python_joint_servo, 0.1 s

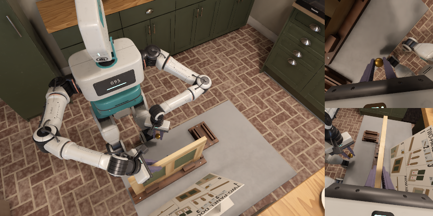R joints 103 20 -98 66 -53 70 -51, 561 13 260, -2 55 -84, 100 4 0, 19. L joints 70 38 -83 123 -106 93 42, 347 116 70, 1 -2 -100, -66 -75 1, 30. Torso joints 336. Base. Camera 848 -90 1171, -50 24 -83, 46 89 -2
right.servo_j([1.791, 0.346, -1.707, 1.148, -0.918, 1.216, -0.891])
right.gripper.move(0.019)
left.servo_j([1.224, 0.662, -1.454, 2.142, -1.858, 1.617, 0.737])
left.gripper.move(0.030)
torso.move(0.336)
base.move(0.000, 0.000, 0.000)

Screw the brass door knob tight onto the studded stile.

right.servo_j([1.788, 0.346, -1.708, 1.147, -0.918, 1.216, -0.894])
right.gripper.move(0.000)
left.servo_j([1.219, 0.752, -1.378, 2.189, -1.815, 1.540, 0.707])
left.gripper.move(0.000)
